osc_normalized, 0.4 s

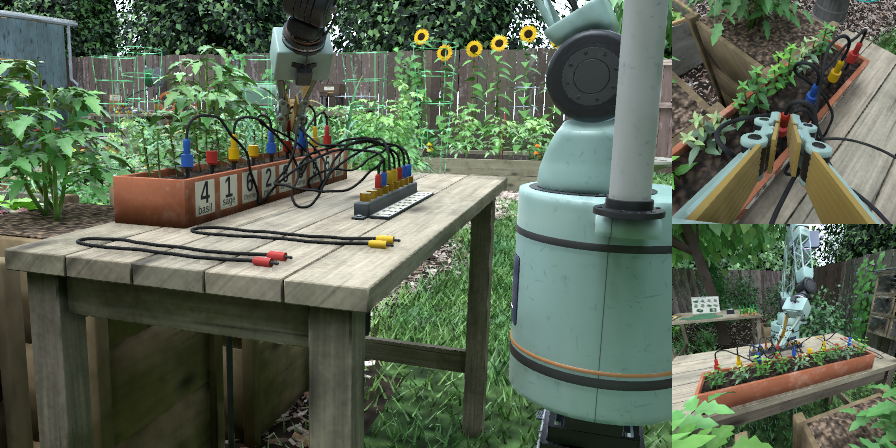R 702 -282 173, 40 -58 -71, -82 -57 0, 11. Camera 20 1204 228, 35 -92 -18, -93 -36 1

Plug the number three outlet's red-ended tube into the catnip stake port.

[0.026, -0.033, -0.016, 0.000, 0.000, 0.000, 1.00]
